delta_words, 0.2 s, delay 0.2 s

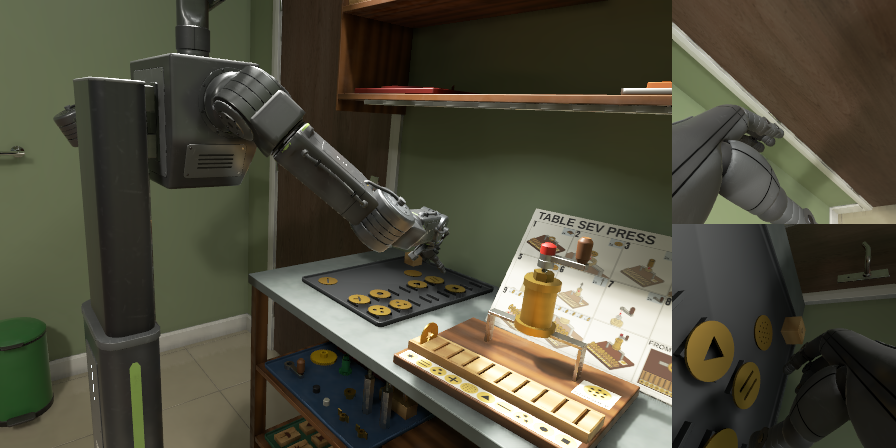R 296 394 1180, 55 80 23, -36 -2 93, 41, tips 12 2 105, 13 76 105, 5 36 63, -8 34 56, -18 33 50. L -463 64 1567, 16 94 30, -44 34 -83, 81, tips 13 10 103, 18 -89 104, 3 -90 105, -11 -90 102, -24 -88 86. Base. Camera 1304, 1 24 97, 100 -6 0

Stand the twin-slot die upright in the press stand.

R right 8 down 10 away 31 tipaway 2 ccw 6 tipright 8 open 1t500500500i500499500m500500499r500500500l501500499 L right 0 tipaway 0 B500500500
